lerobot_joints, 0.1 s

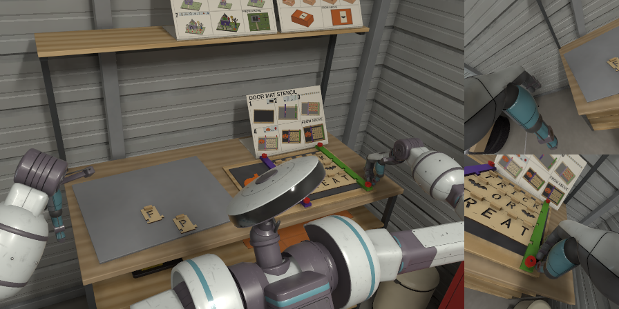R joints 122 108 -82 99 92 -57 -1, 534 -772 49, 0 0 -100, 99 -13 0, 4, tips 21 46 153, 30 70 154, 6 72 154. L joints 27 85 62 130 90 -110 46, 455 476 303, 0 1 -100, -97 -26 0, 119, tips 21 14 152, 30 -130 154, 6 -130 154. Torso joints 282. Base. Camera -449 439 1021, 75 -40 -53, -44 -90 6
{"right_j1.pos": 122.2, "right_j2.pos": 107.8, "right_j3.pos": -82.3, "right_j4.pos": 99.2, "right_j5.pos": 92.4, "right_j6.pos": -57.0, "right_j7.pos": -0.9, "right_grip.pos": 4, "right_thumb_x.pos": 21.3, "right_thumb_y.pos": 46.3, "right_thumb_z.pos": 152.5, "right_index_x.pos": 29.9, "right_index_y.pos": 70.3, "right_index_z.pos": 153.6, "right_middle_x.pos": 6.0, "right_middle_y.pos": 71.6, "right_middle_z.pos": 153.9, "left_j1.pos": 26.7, "left_j2.pos": 85.1, "left_j3.pos": 61.9, "left_j4.pos": 129.7, "left_j5.pos": 90.0, "left_j6.pos": -110.2, "left_j7.pos": 46.1, "left_grip.pos": 100, "left_thumb_x.pos": 21.4, "left_thumb_y.pos": 13.5, "left_thumb_z.pos": 151.9, "left_index_x.pos": 29.9, "left_index_y.pos": -129.6, "left_index_z.pos": 153.6, "left_middle_x.pos": 5.8, "left_middle_y.pos": -130.1, "left_middle_z.pos": 154.5, "t1.pos": 282.3, "forward.pos": 0.0, "left.pos": 0.0, "turn_left.pos": 0.0}

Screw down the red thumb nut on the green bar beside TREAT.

{"right_j1.pos": 120.3, "right_j2.pos": 108.2, "right_j3.pos": -81.1, "right_j4.pos": 101.7, "right_j5.pos": 85.4, "right_j6.pos": -56.8, "right_j7.pos": 11.9, "right_grip.pos": 7, "right_thumb_x.pos": 21.2, "right_thumb_y.pos": 43.0, "right_thumb_z.pos": 153.3, "right_index_x.pos": 29.9, "right_index_y.pos": 72.6, "right_index_z.pos": 154.4, "right_middle_x.pos": 6.1, "right_middle_y.pos": 71.9, "right_middle_z.pos": 154.9, "left_j1.pos": 26.6, "left_j2.pos": 85.1, "left_j3.pos": 61.9, "left_j4.pos": 129.7, "left_j5.pos": 90.0, "left_j6.pos": -110.1, "left_j7.pos": 46.1, "left_grip.pos": 100, "left_thumb_x.pos": 21.4, "left_thumb_y.pos": 13.5, "left_thumb_z.pos": 151.9, "left_index_x.pos": 29.9, "left_index_y.pos": -129.6, "left_index_z.pos": 153.6, "left_middle_x.pos": 5.8, "left_middle_y.pos": -130.1, "left_middle_z.pos": 154.5, "t1.pos": 282.2, "forward.pos": 0.0, "left.pos": -0.1, "turn_left.pos": 0.0}
